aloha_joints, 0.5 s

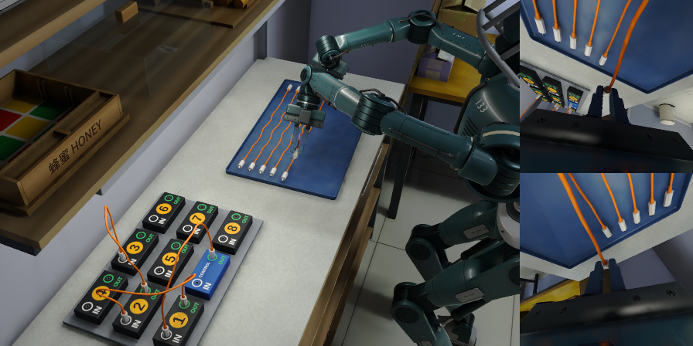R joints 98 25 -106 65 -107 104 -38, 584 -295 925, 1 -59 -81, 97 -20 16, 12. L joints 102 0 -117 54 -87 103 -28, 565 125 923, 0 58 -82, -97 -21 -14, 13. Torso joints 321. Base. Camera 190 1291 1882, 29 -70 -65, -92 -39 0
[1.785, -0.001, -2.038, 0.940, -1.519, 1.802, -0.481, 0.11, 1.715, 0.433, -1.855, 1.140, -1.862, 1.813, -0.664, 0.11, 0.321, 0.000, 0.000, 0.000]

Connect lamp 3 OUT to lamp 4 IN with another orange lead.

[1.884, 0.132, -1.962, 0.974, -1.442, 1.674, -0.339, 0.00, 1.758, 0.403, -1.713, 1.010, -1.778, 1.758, -0.491, 0.00, 0.321, 0.000, 0.000, 0.000]
